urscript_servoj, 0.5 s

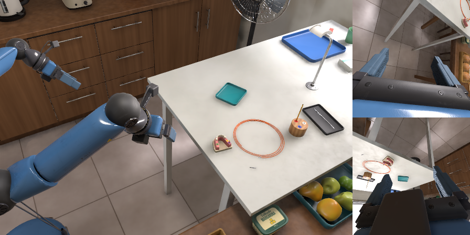R joints 5 13 105 17 -91 136, 597 -193 1092, 46 26 -85, -66 74 -13, 94. L joints 28 -8 104 40 -71 154, 492 284 986, 63 -35 -69, -4 -90 42, 94. Torso joints 845. Base. Camera 345 -706 1736, 37 59 -71, 86 -52 1
servoj([0.0892, 0.2283, 1.8373, 0.3020, -1.5924, 2.3728]) # right
rq_move(0) # right
servoj([0.4929, -0.1395, 1.8160, 0.6943, -1.2470, 2.6903]) # left
rq_move(0) # left
set_torso([0.845])
set_base([0.000, 0.000, 0.0000])

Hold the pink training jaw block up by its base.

servoj([0.0909, 0.2322, 1.8285, 0.3036, -1.5896, 2.3707]) # right
servoj([0.4883, -0.1367, 1.8122, 0.6910, -1.2437, 2.6941]) # left
set_base([0.010, 0.019, -0.0075])
